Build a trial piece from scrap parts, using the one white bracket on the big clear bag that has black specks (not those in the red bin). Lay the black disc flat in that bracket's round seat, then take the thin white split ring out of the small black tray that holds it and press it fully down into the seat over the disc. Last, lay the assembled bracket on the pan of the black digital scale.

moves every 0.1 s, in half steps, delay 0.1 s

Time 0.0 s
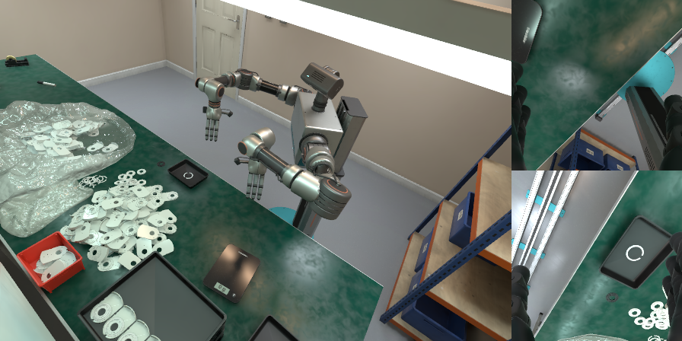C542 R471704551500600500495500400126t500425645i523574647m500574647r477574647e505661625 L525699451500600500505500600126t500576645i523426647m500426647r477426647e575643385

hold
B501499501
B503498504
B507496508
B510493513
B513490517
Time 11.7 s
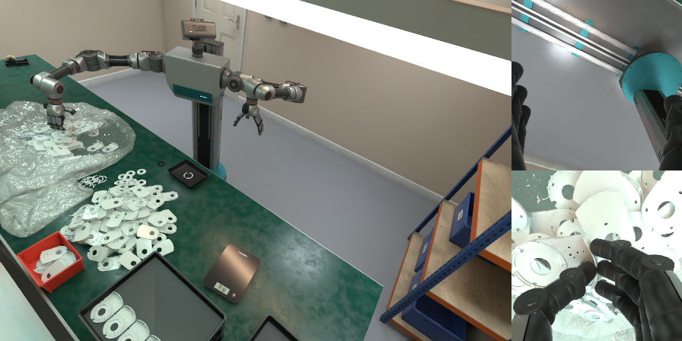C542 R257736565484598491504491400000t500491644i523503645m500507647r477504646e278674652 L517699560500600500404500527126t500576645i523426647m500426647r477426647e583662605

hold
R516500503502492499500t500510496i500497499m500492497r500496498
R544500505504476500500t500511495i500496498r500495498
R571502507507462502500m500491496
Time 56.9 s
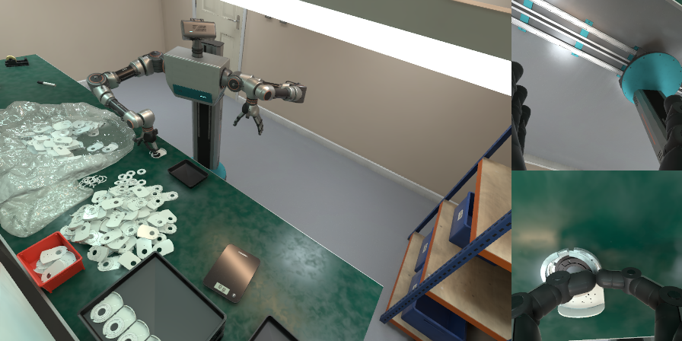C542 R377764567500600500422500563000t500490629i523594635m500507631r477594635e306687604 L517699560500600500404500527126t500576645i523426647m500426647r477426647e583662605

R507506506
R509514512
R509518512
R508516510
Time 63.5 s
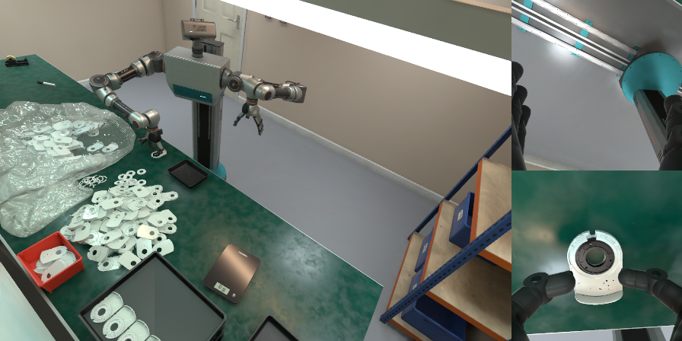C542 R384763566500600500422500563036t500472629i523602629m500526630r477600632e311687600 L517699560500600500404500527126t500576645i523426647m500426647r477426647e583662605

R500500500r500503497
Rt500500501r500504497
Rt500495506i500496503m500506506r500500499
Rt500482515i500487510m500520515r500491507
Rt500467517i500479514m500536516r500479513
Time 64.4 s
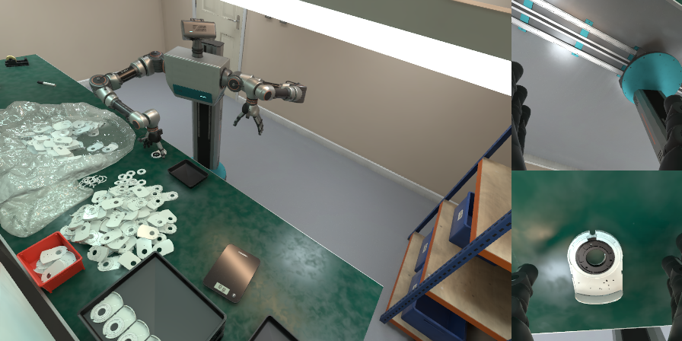C542 R384763566500600500422500563126t500428646i523576646m500573647r477575646e311687600 L517699560500600500404500527126t500576645i523426647m500426647r477426647e583662605

hold
R503498503500516500500t500502499i500496500m500497500r500496500
R507496508500532500500t500509500i500491500m500491500r500491500
R508496510500538500500t500512500i500488500m500488500r500487500
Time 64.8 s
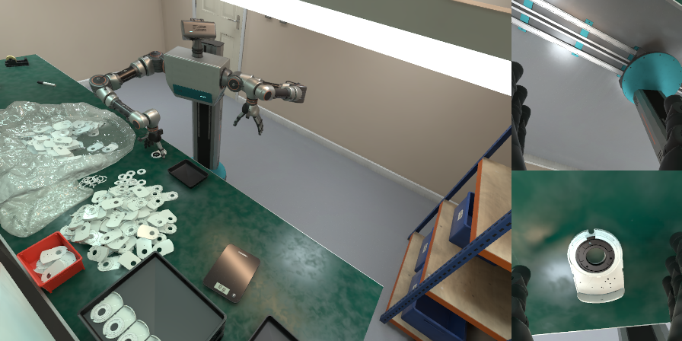C542 R385762567500600500430500571123t500429645i523570647m500570647r477570647e311687600 L517699560500600500404500527126t500576645i523426647m500426647r477426647e583662605

R508496510500538500500t500511500i500489500m500489500r500488500
R508496510500538500500t500508500i500489500m500489500r500488500
R508496510500536500500t500506500i500489500m500489500r500488500e503498497
R508496510500536500500t500505500i500489500m500489500r500488500
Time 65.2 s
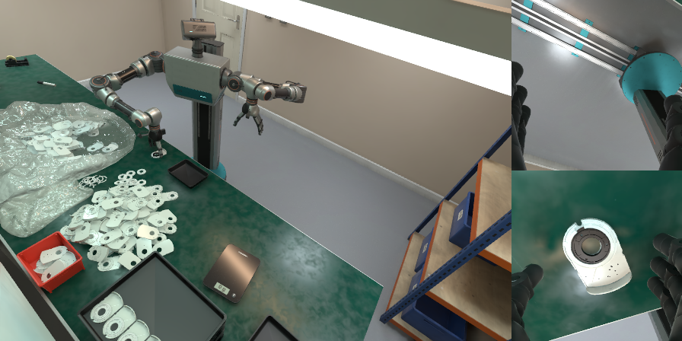C542 R387761569500600500453500588098t500440645i523556647m500555647r477554647e311687600 L517699560500600500404500527126t500576645i523426647m500426647r477426647e583662605

R508494510500538500500t500506500i500489500m500489500r500488500
R508496510500538500500t500507499i500489499m500489499r500488500
R508496510500538500500t500509499i500489499m500489499r500488500
R508496510500536500500t500509500i500488500m500488500r500488500
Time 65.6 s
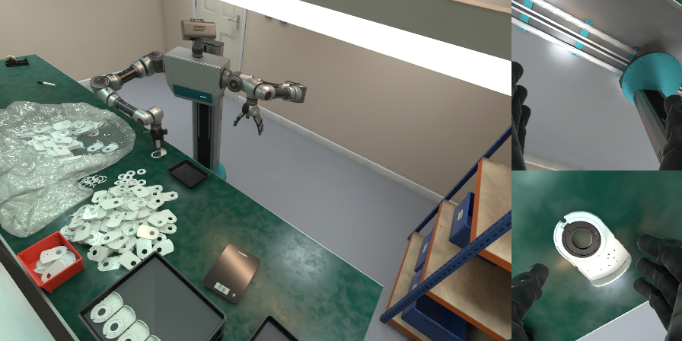C542 R388760571500600500480500598077t500447645i523542646m500542646r477540647e312688600 L517699560500600500404500527126t500576645i523426647m500426647r477426647e583662605

R507496508500536500500t500510500i500488500m500488500r500488500
R507496508500538500500t500510500i500488500m500488500r500488500
R508496510502538499500t500510500i500488500m500488500r500488500
R510494509502536499500t500510500i500488500m500488500r500488500
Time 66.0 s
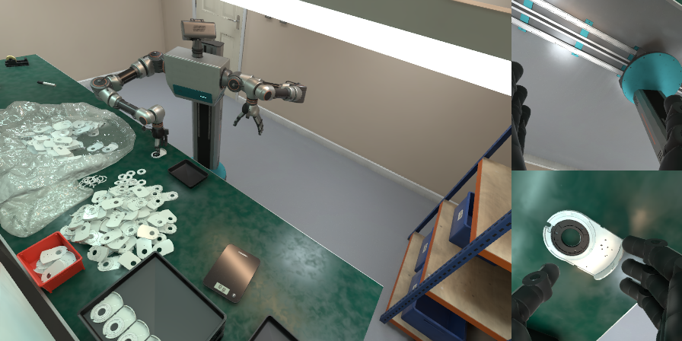C542 R390759573500600500509500600053t500457645i523528646m500528646r477526647e312690599 L517699560500600500404500527126t500576645i523426647m500426647r477426647e583662605

R510494509500536500500t500512500i500490500m500490500r500495500
R508496510500538500500t500512500i500495500m500495500r500495500
R508496510500538500500t500512500i500496500m500497500
R508496510500536500500t500513500i500498500r500498500e505498496
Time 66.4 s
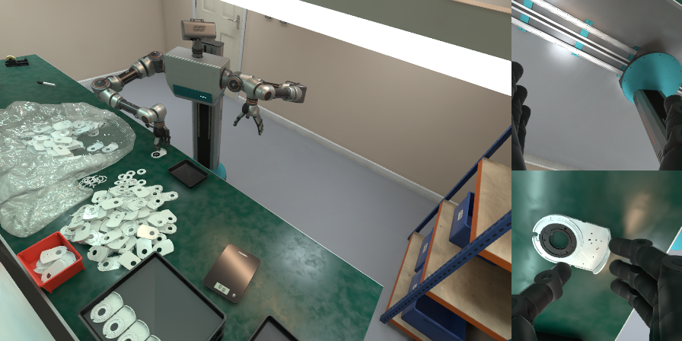C542 R392758575500600500536500593032t500470645i523520647m500519646r477519647e313691599 L517699560500600500404500527126t500576645i523426647m500426647r477426647e583662605

R508496510500536500500t500504499i500497500m500498500r500497500
R508494510500538500500t500513496i500492498m500492498r500493498
R507496508500534500500t500504500i500500501m500499500r500501500
R504498505500520500500t500509498i500497499m500497499r500497499
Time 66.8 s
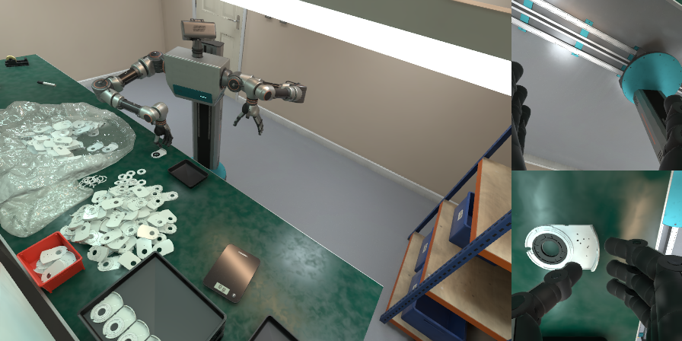C542 R394757577500600500560500580016t500481644i523514646m500515646r477515646e314692599 L517699560500600500404500527126t500576645i523426647m500426647r477426647e583662605

Rt500500501i500504501m500503501r500504501
Rt500499501m500503501
hold
R500504500r500501500
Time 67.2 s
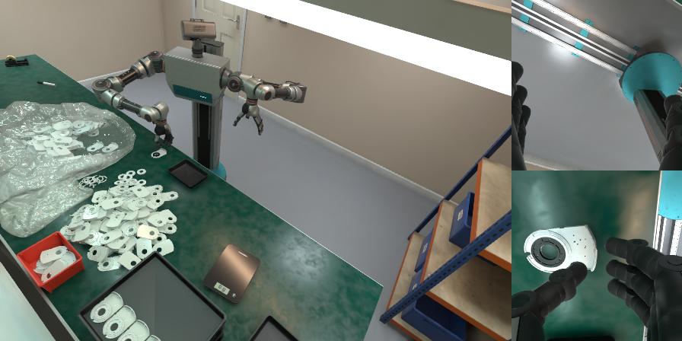C542 R394757577500600500563500578018t500481644i523518647m500517646r477518647e314692599 L517699560500600500404500527126t500576645i523426647m500426647r477426647e583662605

R501522502
R501540502
R500540500
R501530497
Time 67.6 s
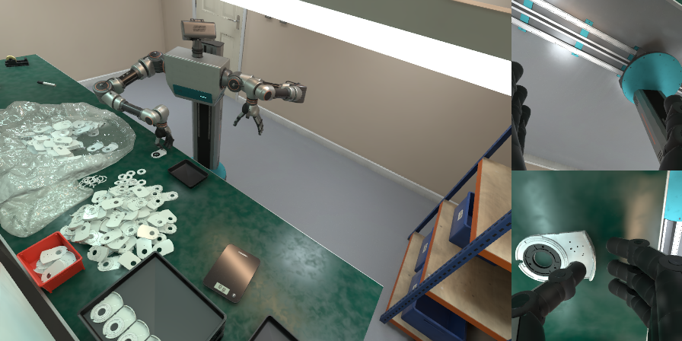C542 R394763578500600500562500578019t500481645i523518647m500518647r477518646e314695599 L517699560500600500404500527126t500576645i523426647m500426647r477426647e583662605

R500518500
hold
R500500500
hold
Rt500502500i500497500m500497500r500498500
Rt500505500i500495500m500495500r500495500
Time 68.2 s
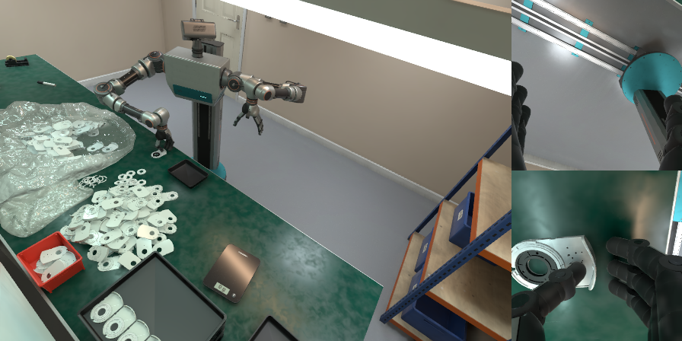C542 R394766577500600500562500578019t500481645i523518647m500518647r477518646e315697600 L517699560500600500404500527126t500576645i523426647m500426647r477426647e583662605

Ri500494500m500495500
Rt500505500i500494500m500495500r500495500
Rt500505500i500494500m500495500r500495500
Rt500505500i500494500m500495500r500495500
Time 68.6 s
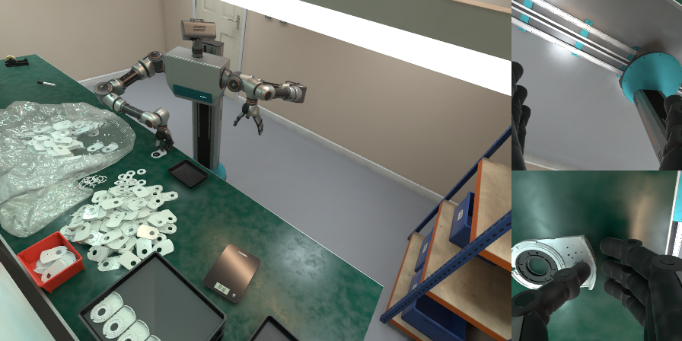C542 R394766577500600500562500578007t500486645i523511647m500512647r477512647e315697600 L517699560500600500404500527126t500576645i523426647m500426647r477426647e583662605

Rt500505500i500494500m500495500r500495500
Rt500505500i500495500m500495500r500495500
R500496500t500505500m500495500r500495500
R500482500t500503499i500498499m500498499r500499500
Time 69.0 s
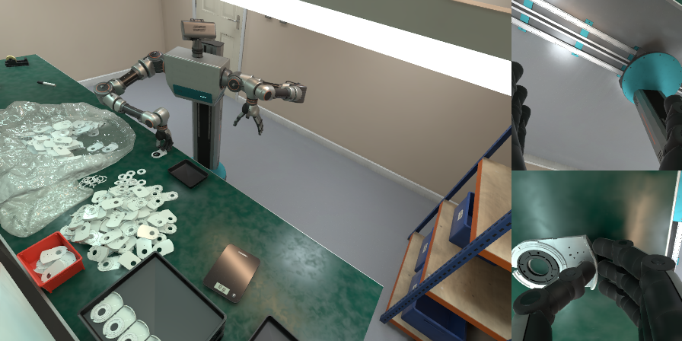C542 R394765577500600500562500578000t500490645i523505647m500508648r477506647e315696600 L517699560500600500404500527126t500576645i523426647m500426647r477426647e583662605

R499462496t500507496i500497498m500495497r500498498
R490444485t500511494i500495497m500493496r500497497
R482434470t500511494m500492496r500496497
R472430453t500511494i500495498m500491496r500495498
